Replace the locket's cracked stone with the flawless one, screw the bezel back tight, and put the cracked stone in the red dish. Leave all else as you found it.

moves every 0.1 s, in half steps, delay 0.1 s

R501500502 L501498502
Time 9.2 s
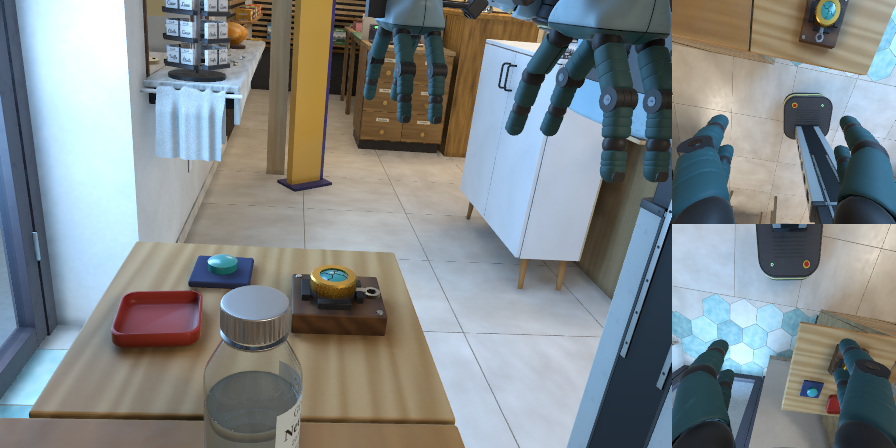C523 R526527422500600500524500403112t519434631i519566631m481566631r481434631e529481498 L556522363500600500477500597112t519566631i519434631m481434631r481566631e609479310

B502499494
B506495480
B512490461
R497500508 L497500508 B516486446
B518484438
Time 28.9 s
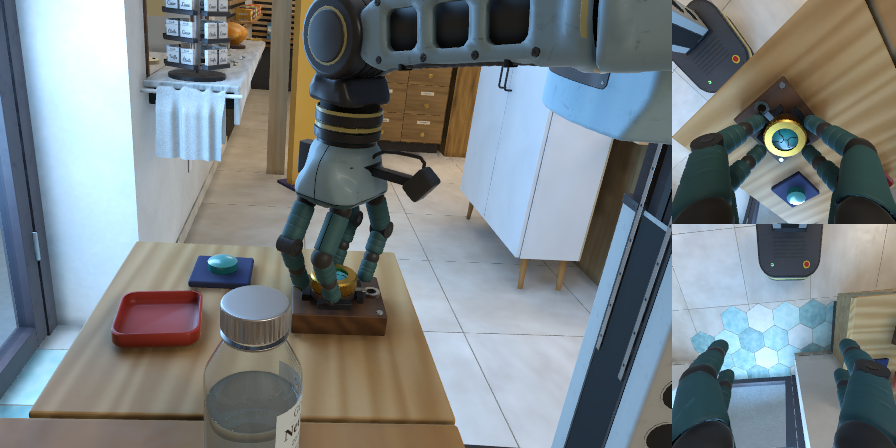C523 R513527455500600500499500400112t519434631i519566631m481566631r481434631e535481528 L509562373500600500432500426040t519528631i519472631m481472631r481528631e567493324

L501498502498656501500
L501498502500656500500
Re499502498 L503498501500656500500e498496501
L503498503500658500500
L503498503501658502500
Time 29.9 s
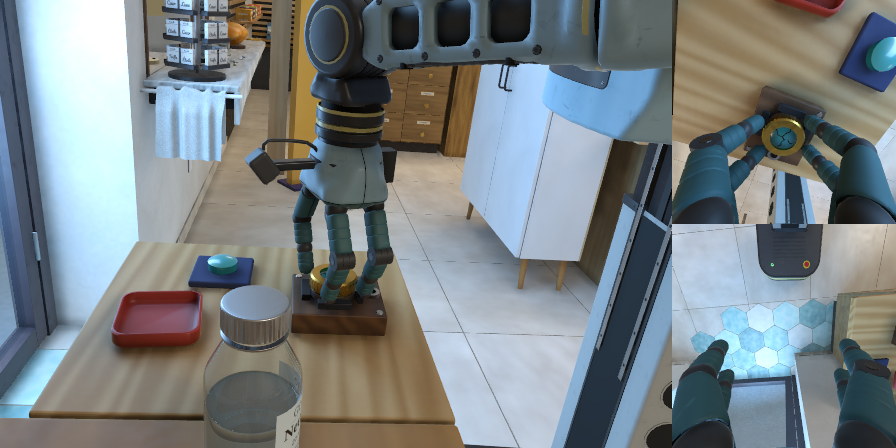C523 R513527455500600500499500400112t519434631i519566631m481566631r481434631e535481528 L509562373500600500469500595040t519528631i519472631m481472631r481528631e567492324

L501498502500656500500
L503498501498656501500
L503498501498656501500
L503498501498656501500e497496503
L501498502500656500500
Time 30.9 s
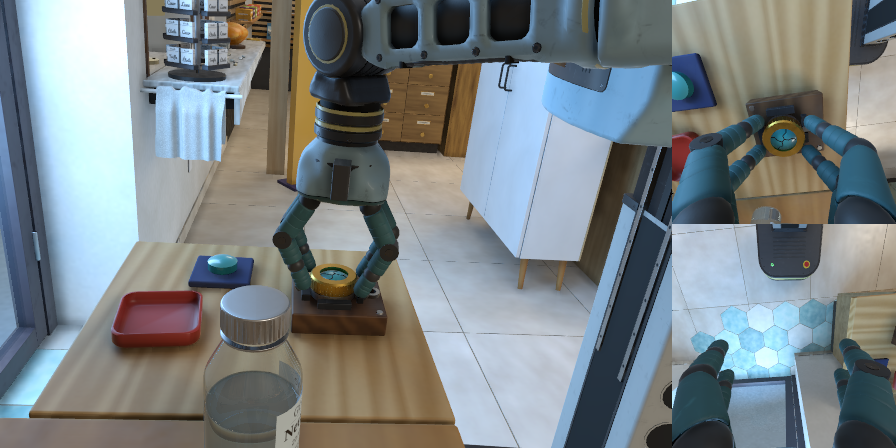C523 R513527455500600500499500400112t519434631i519566631m481566631r481434631e535482528 L509561373500600500598500480040t519528631i519472631m481472631r481528631e567492324

hold
hold
hold
hold
hold
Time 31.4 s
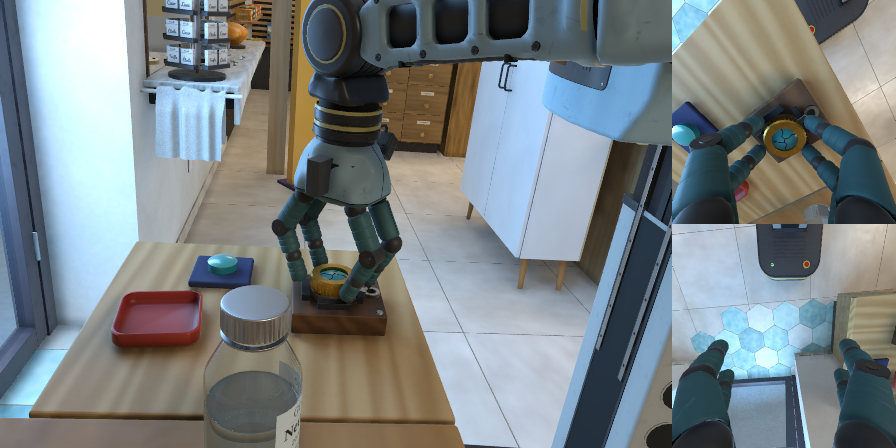C523 R513527455500600500499500400112t519434631i519566631m481566631r481434631e535481528 L508561373500600500583500445040t519528631i519472631m481472631r481528631e566492324

Lt500494500i500506500m500505501r500493500
Lt500488500i500512500m500511501r500487500
Lt500488500i500512500m500511500
Lt500500499i500502499m500502499r500497499
Lt500497498i500507497m500508496r500491496
Lt500493496i500513494m500515494r500485493
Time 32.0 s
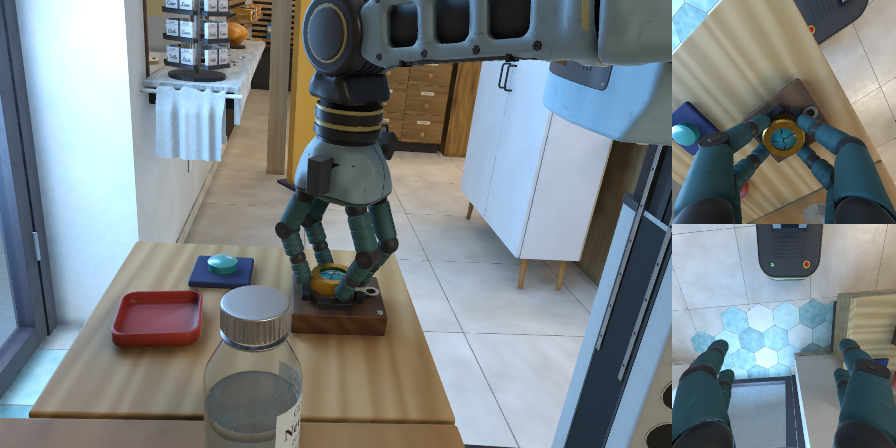C523 R513527455500600500499500400112t519434631i519566631m481566631r481434631e535481528 L509561373500600500584500445028t519522631i519478632m481476632r481523632e566492324

L503498503498494501500t500494498i500510496m500511496r500488495
L503498503500456500500i500509497
L503498503500412500500m500510497
L503498503500376500500
L503498503500358500500i500509497m500511496r500487496e500498500
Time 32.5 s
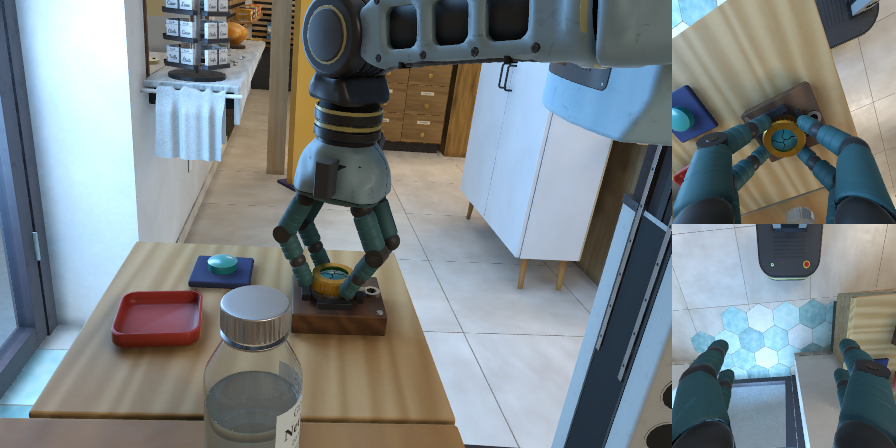C523 R513527455500600500499500400112t519434631i519566631m481566631r481434631e535481528 L509561373500600500595500468025t519521630i519479630m481478630r481522630e566492324

L501498502500352500500t499494498i500511496m500513496r500486495
L501498502500350500500t499492498i500513496m500515495r500484495
L501498502500350500500
L503498503500350500500
L503498503500350500500i500513496e499496503
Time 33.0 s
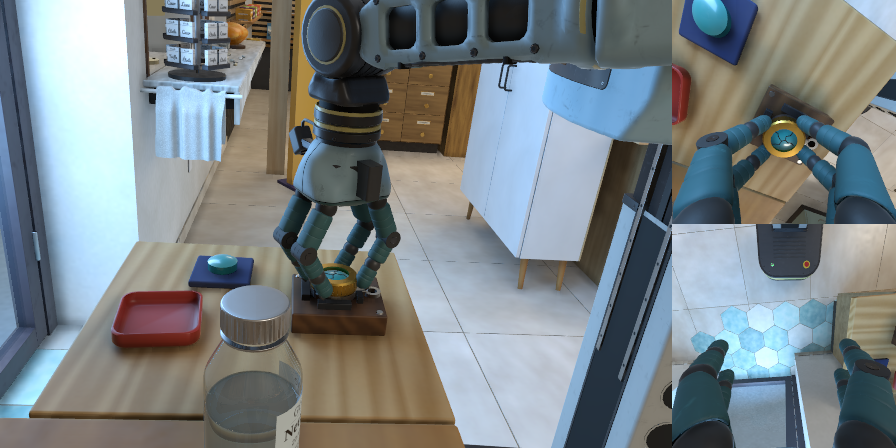C523 R513527455500600500499500400112t519434631i519566631m481566631r481434631e535481528 L509562373501600500579500561025t519521630i519479630m481478630r481522630e566492324

L503498503500350500500m500516495
L502496504500350500500
L502496504500350500500
L502498504500350500500
L503498501500350500500
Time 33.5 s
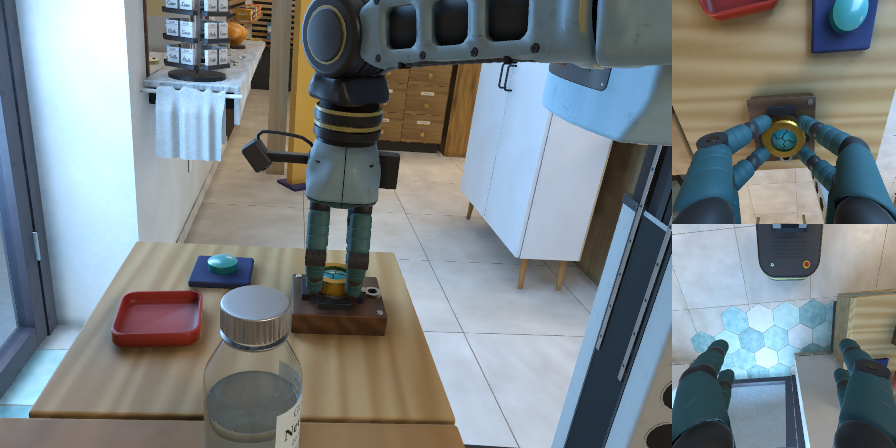C523 R513527455500600500499500400112t519434631i519566631m481566631r481434631e535481528 L509561373500600500492500600025t519520630i519479630m481478630r481521630e566492324

L503498501500350500500e497496503
L503498501500350500500
L502498504500350500500
L502498504500348500500
L502498504500348500500
